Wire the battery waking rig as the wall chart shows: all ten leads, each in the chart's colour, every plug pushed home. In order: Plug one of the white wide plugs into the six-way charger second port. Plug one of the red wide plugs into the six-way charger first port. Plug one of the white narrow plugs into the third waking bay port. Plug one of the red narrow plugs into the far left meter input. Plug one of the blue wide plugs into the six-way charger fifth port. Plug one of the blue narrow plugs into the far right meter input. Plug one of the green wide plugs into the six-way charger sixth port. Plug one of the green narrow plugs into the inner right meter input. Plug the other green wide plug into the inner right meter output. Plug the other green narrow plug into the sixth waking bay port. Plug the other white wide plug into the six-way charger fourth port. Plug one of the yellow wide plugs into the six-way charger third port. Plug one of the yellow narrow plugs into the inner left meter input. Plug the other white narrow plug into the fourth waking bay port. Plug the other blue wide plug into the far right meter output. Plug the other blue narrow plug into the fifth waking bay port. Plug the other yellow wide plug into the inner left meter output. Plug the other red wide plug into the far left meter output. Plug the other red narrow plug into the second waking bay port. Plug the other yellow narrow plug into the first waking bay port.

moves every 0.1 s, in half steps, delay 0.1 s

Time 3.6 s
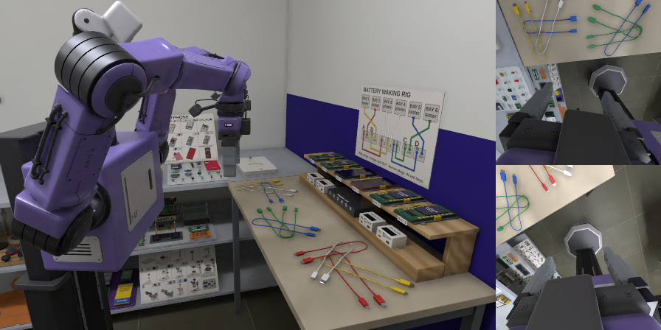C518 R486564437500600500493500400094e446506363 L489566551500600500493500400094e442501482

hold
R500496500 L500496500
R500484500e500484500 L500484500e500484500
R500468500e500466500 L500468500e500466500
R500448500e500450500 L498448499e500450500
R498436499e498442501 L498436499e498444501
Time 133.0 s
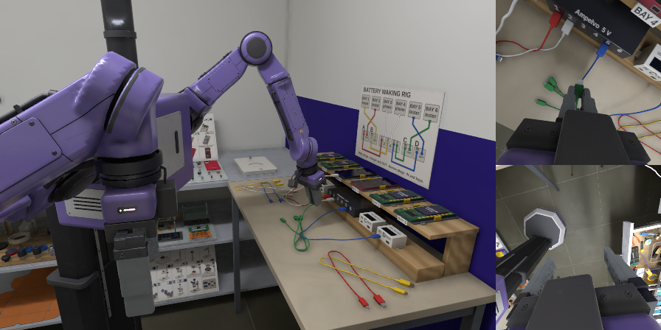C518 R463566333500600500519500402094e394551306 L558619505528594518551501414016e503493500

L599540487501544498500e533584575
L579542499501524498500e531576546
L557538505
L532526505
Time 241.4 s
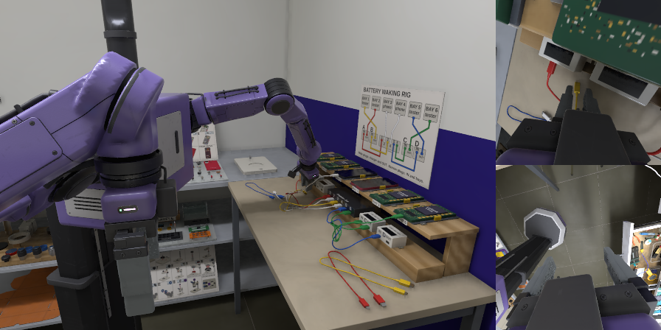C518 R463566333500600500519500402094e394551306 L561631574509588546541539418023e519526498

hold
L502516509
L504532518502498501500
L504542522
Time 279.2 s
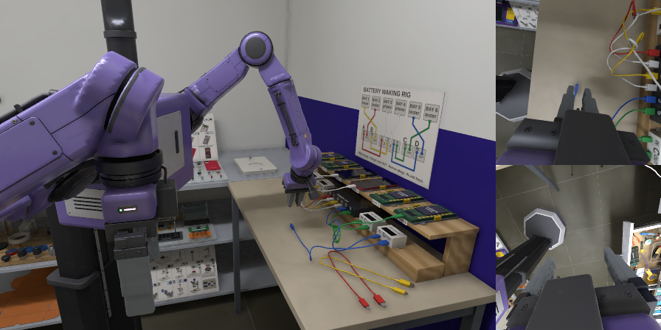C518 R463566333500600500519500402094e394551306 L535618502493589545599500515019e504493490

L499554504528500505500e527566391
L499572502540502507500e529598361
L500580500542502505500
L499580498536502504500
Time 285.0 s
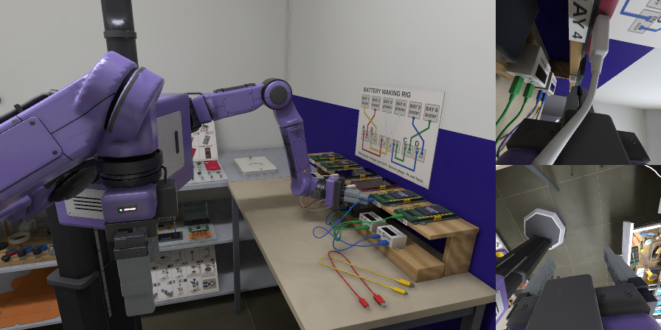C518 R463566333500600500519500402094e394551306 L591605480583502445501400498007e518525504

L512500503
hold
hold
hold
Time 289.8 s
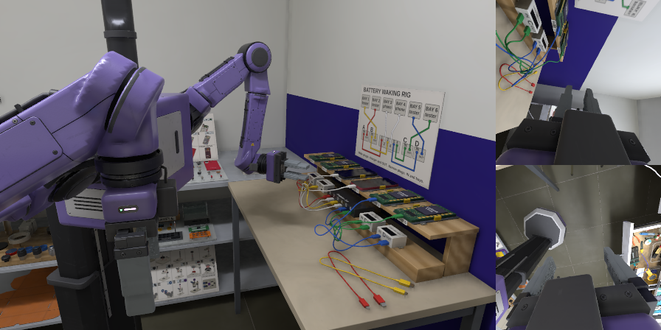C518 R463566333500600500519500402094e394551306 L542582482583502445501400498025e502498517

L505510483507508498500
L510518470513516497500e508508492
L514528454520522495500e511510491
L518538441529528493500e513512489
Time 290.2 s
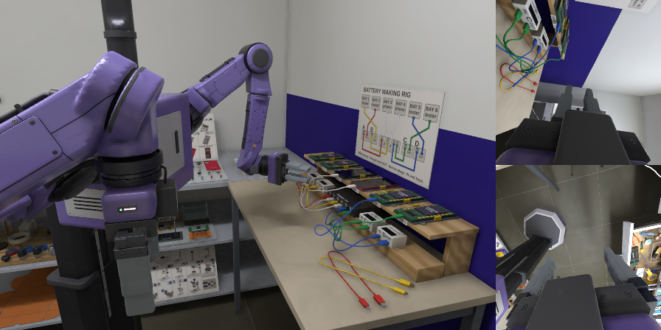C518 R463566333500600500519500402094e394551306 L543584478580503441499400494025e503499516

L521546429535534493500e515514483
L524556418540540490500e520516479
L528564410546544490500e521520475
L531572403551546487500e524524471
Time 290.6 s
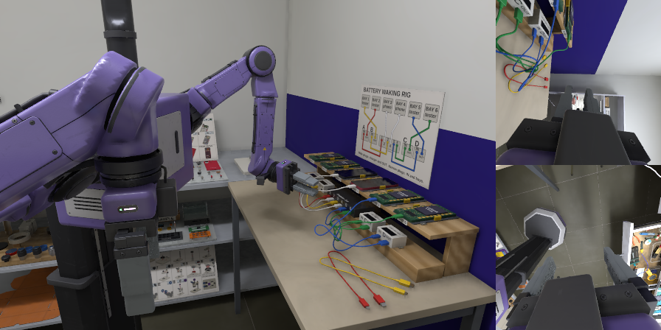C518 R463566333500600500519500402094e394551306 L547592467568512428491403475025e506501514

L535576400556546484500e523524469
L540580397559546481500e525530468
L547580397560544479500e526532466
L552576398562540479500e525536468
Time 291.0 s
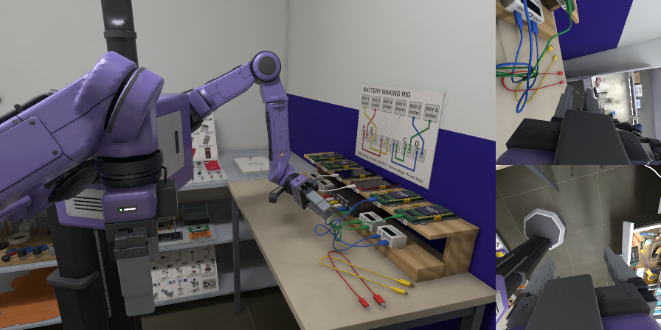C518 R463566333500600500519500402094e394551306 L553604450550530419473416452025e510506510

L560570402562536477500e524536465
L567562406562532477500e523536463
L571552414560528479500e521538462
L573540420559522481500e520540464
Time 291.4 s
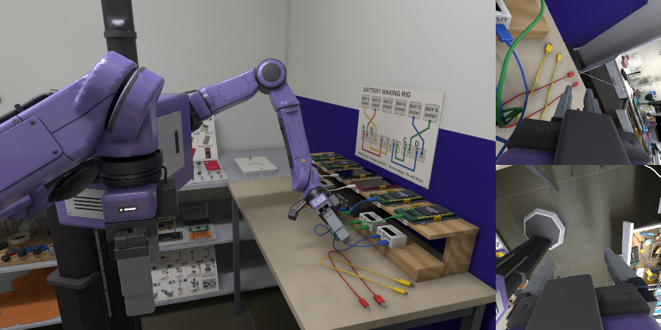C518 R463566333500600500519500402094e394551306 L563616434539552424452441436025e514512504

L573528429557518482500e517540467
L573516437554512484500e515538469
L570508449549508486500e515540469
L563500459546504492500e513540468
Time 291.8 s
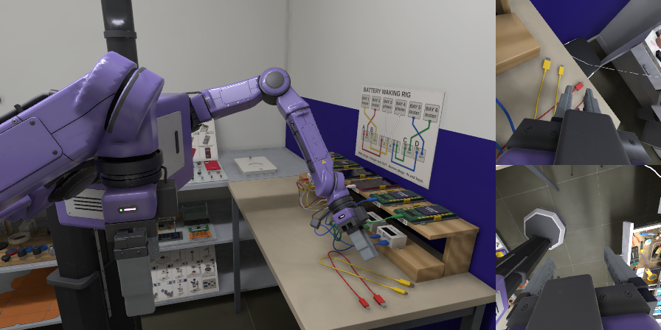C518 R463566333500600500519500402094e394551306 L575621423538569439440468427025e517519499

L557494472543502495500
L553490481538500498500e508534469
L544488491533498501500e507532475
L534488497529498502500e506528477
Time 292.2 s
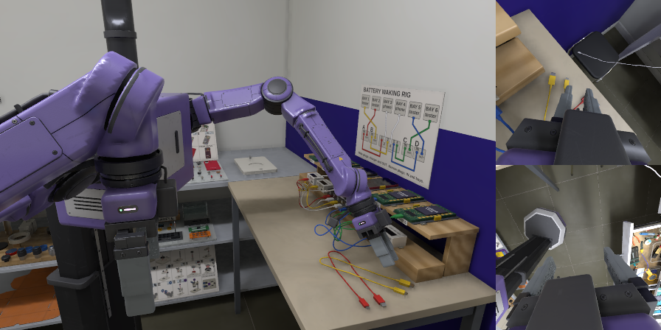C518 R463566333500600500519500402094e394551306 L584620418539581456438487422025e519526495

L527488501526498503500e502524484
L521490506522496504500e502520484
L517492507517496505500e501518488
L511494507514498504500e501510488
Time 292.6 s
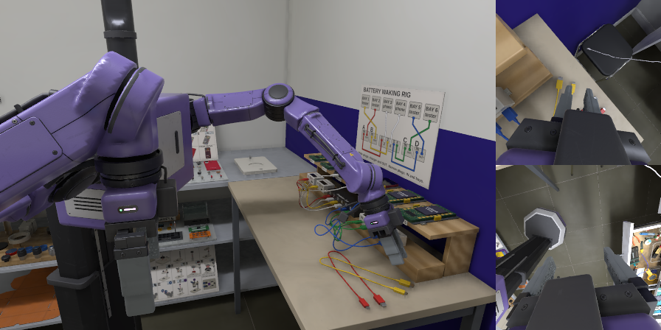C518 R463566333500600500519500402094e394551306 L589619418538587468440497420025e520530492

L507494504e502508492
Le501504498
L501498502502500501500
hold
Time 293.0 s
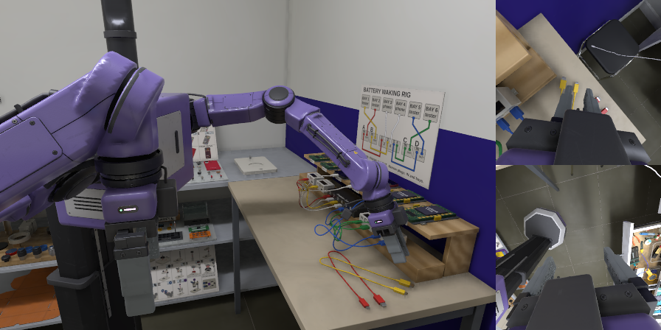C518 R463566333500600500519500402094e394551306 L590618419536589473440500420025e520532490

hold
L500500500
hold
L500512500
L500540500
L501574498
L501600498
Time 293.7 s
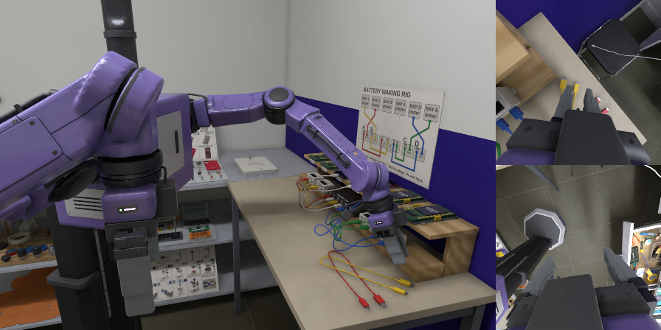C518 R463566333500600500519500402094e394551306 L590619419536589473440500420025e520533490

L501606498
L500592500
L500568500e495556486
Le497534495
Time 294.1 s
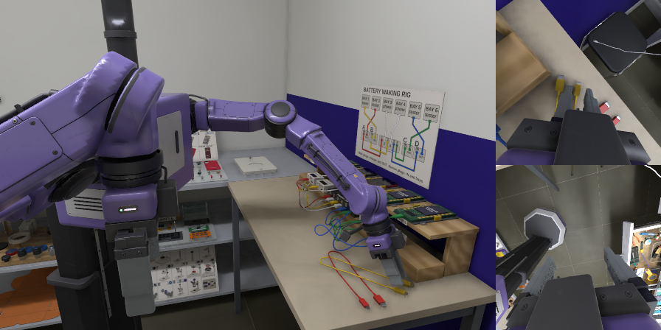C518 R463566333500600500519500402094e394551306 L590635418536589473440500420025e520543485

L500516500
hold
hold
L500500500500500500475
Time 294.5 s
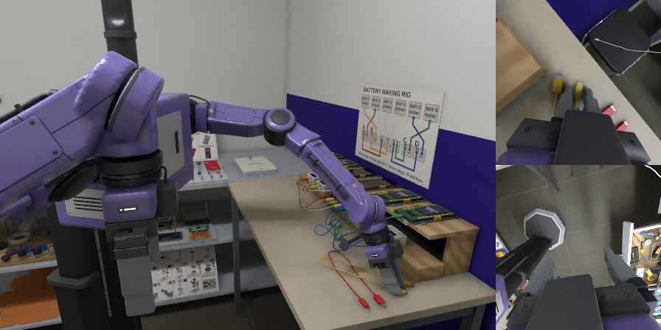C518 R463566333500600500519500402094e394551306 L590640418536589473440500420025e520547484

hold
hold
hold
hold
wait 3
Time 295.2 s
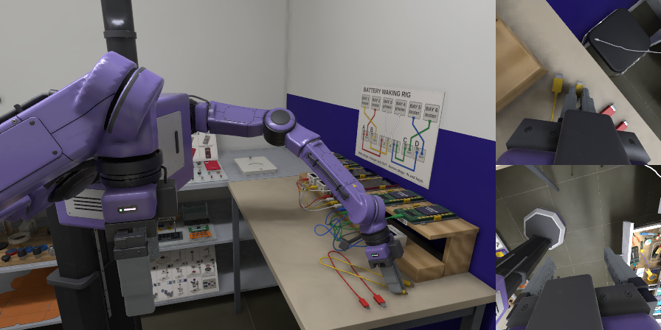C518 R463566333500600500519500402094e394551306 L590640418536589473440500420012e520547484

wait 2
L496474499500502500500
L487448494500506500500
L462426481500516500500
L430422469500528500500
L399434460500540500500
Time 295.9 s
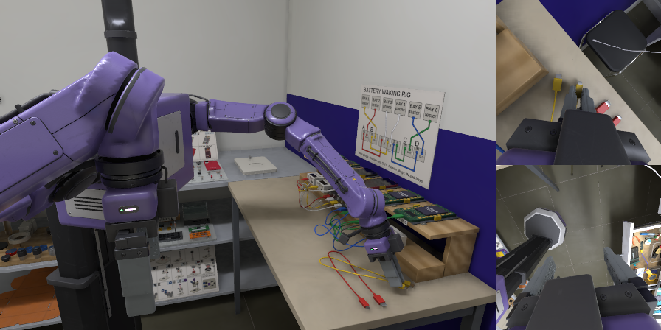C518 R463566333500600500519500402094e394551306 L588634417536589472438500422012e520542486

L380450461499548502500e497442541
L368472468499556502500e498466545
L362486481499560502500e497482555
L362498498499564502500
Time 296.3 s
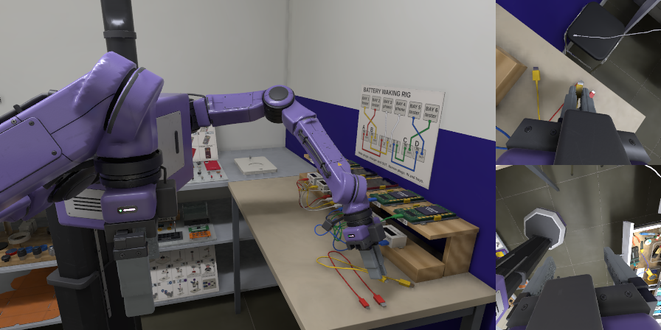C518 R463566333500600500519500402094e394551306 L571625411528589464421500439012e520531492

L365504515499568502500
L373510540499570502500
L385514564500570500500e486526598
L404516586500572500500
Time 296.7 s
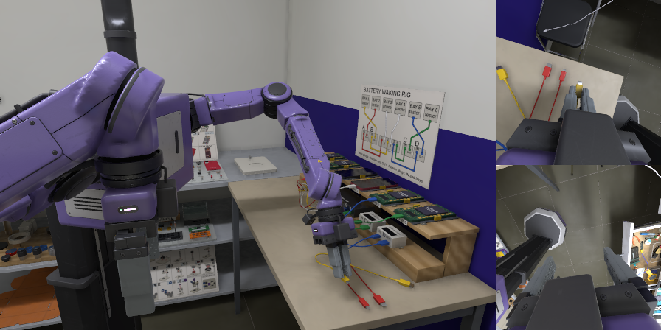C518 R463566333500600500519500402094e394551306 L550625412513589457404500471012e519530503

L420518603499572502500
L436516613499574502500
L447516620501574502500
L454516622501574502500
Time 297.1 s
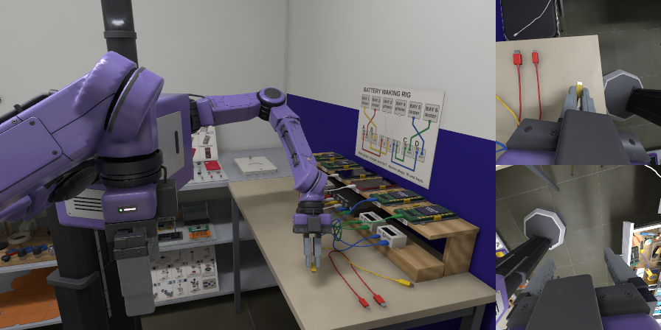C518 R463566333500600500519500402094e394551306 L536627428496589455401501510012e515535521

L458514625499574502500e451532582
L459514628499572502500e450526576
L462512631500570500500e451520567
L466512634500570500500
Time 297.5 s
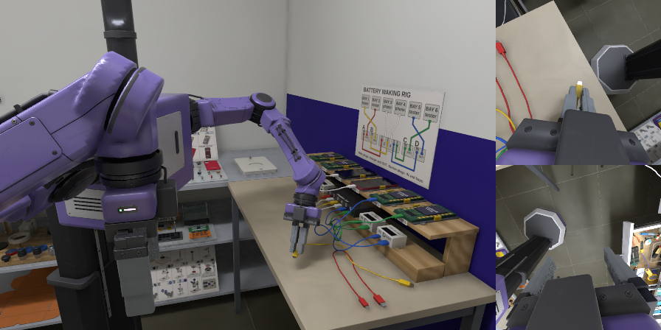C518 R463566333500600500519500402094e394551306 L528630447478589460413500549012e507540535

L467510636502568501500
L469508639501566502500
L470508641501562502500
L470508643501556502500
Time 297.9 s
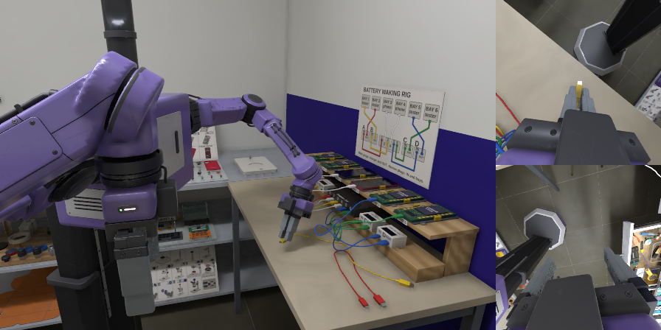C518 R463566333500600500519500402094e394551306 L523631469466589471437501578012e499541545

L471508645502550501500
L470506647502540501500
L472504648502530501500
L472504650501518502500
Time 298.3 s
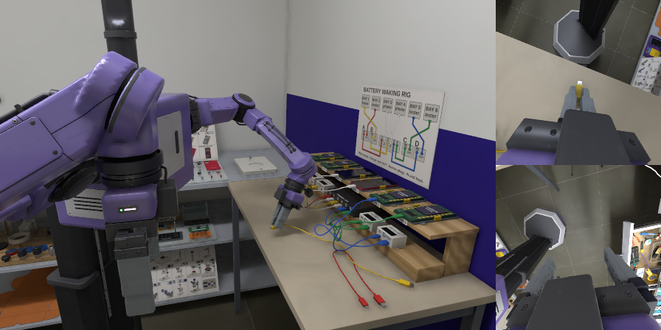C518 R463566333500600500519500402094e394551306 L519632492459589482461501592012e489541553

L472504650
L470504649
L470504649500502500500
L470502649
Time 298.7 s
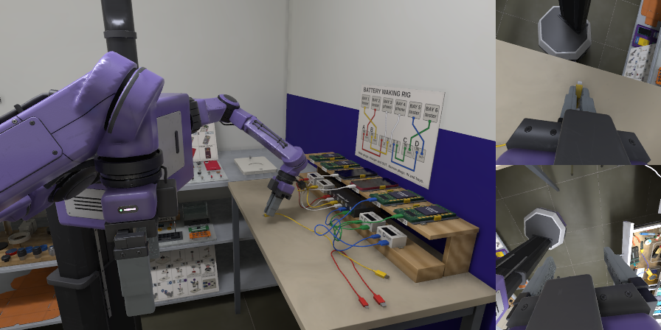C518 R463566333500600500519500402094e394551306 L514633516457589485468500595012e474543561

L469502651e422508520
L469500651
L469500651
L471500652
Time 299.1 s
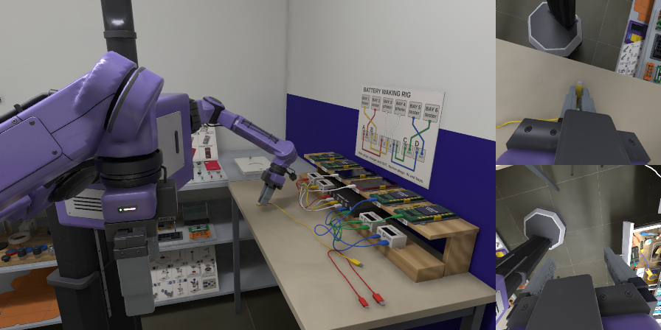C518 R463566333500600500519500402094e394551306 L509633539458589485469501595012e460545564

L471500652
L469500651
L470500649
L470504649
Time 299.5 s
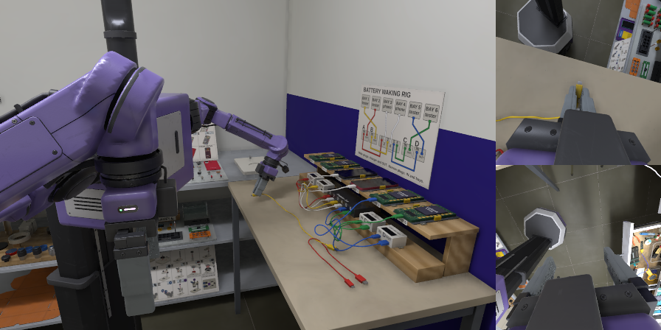C518 R463566333500600500519500402094e394551306 L505633563457589485469501595012e454546565

L470510647
L472520635
L476528618
L482534590
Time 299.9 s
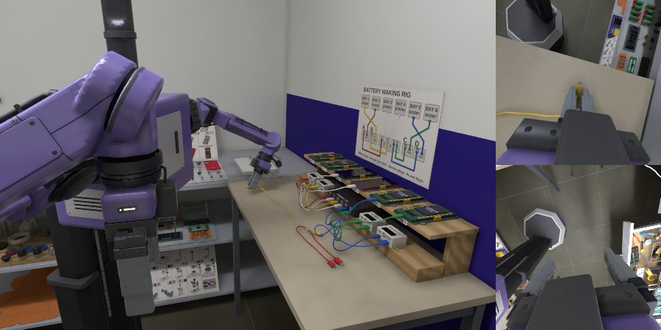C518 R463566333500600500519500402094e394551306 L500634586457589485469501595012e456546565

L489534565
L494524538
hold
L500504508
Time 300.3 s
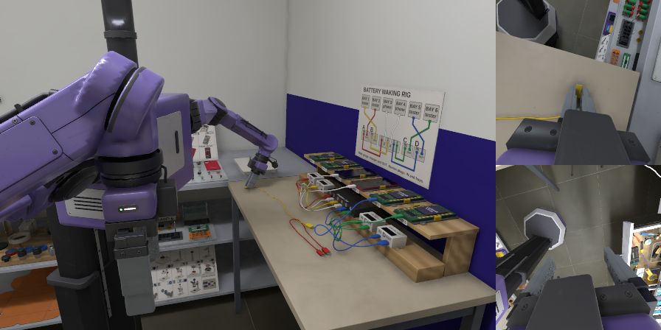C518 R463566333500600500519500402094e394551306 L498640598457589485469501595012e465546564

hold
hold
hold
hold
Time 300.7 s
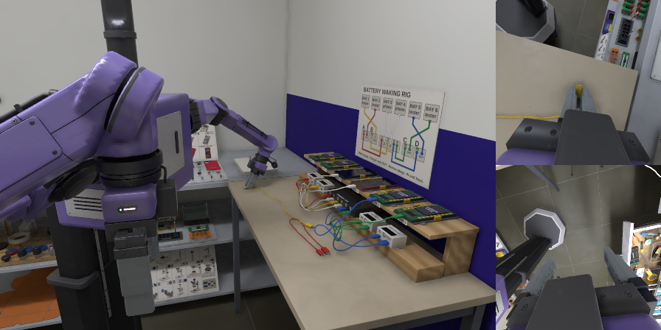C518 R463566333500600500519500402094e394551306 L497640599457589486469500595012e466546563

L500500500500500500517
hold
hold
hold
